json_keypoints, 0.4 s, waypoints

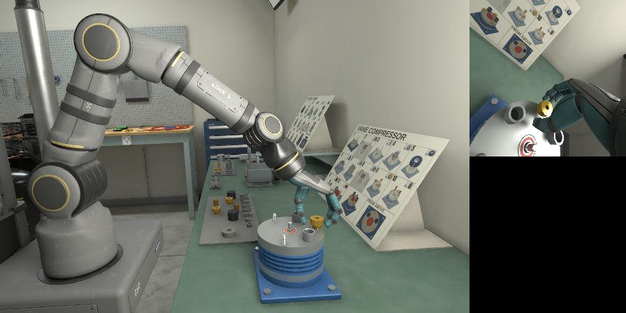R 535 24 118, -1 -1 -100, 98 -20 -1, 35, tips 13 15 104, 20 63 105, 5 63 105. Base. Camera 360 -504 368, 2 98 -20, 100 -3 -4
{"arm": {"points": [535.6, 25.0, 237.6, 507.6, 29.7, 117.8, 561.8, 18.5, 117.4], "thumb": [12.8, 15.3, 104.3], "index": [19.8, 63.3, 105.3], "middle": [5.1, 63.2, 104.8]}, "base": [0.0, 0.0, 0.000]}

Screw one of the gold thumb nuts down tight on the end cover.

{"arm": {"points": [537.0, 22.7, 238.6, 512.2, 9.4, 118.6, 561.0, 36.2, 118.5], "thumb": [13.0, 15.0, 104.3], "index": [19.8, 63.4, 105.3], "middle": [5.1, 63.3, 104.8]}, "base": [0.0, -0.2, 0.000]}
